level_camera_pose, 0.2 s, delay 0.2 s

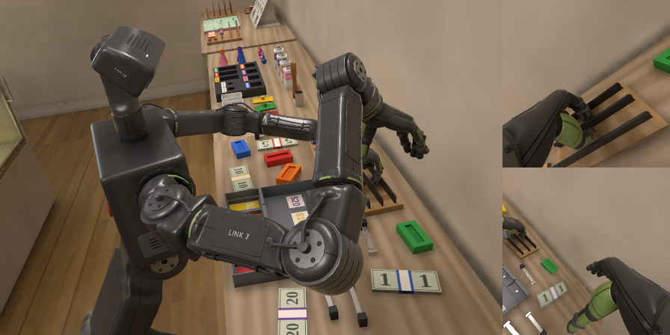R 204 465 725, 0 100 0, 93 0 37, 96, tips 15 -12 123, 21 106 124, 4 106 125, -13 107 122, -28 104 102. L 270 802 1127, 9 100 1, -98 9 -16, 20, tips 15 -30 124, 24 -64 125, 6 -64 125, -10 -40 66, -21 -39 60. Base. Camera 847, -7 53 84, 99 12 0
R551616431500600500593500537096t500500500i500500500m500500500r500500500l500500500 L567700532509600501402509484020t500500500i500500500m500500500r500500500l500500500 B500500500

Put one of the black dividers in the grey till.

L567702532509600501402509484012t500496500i500505500m500505500l499500500
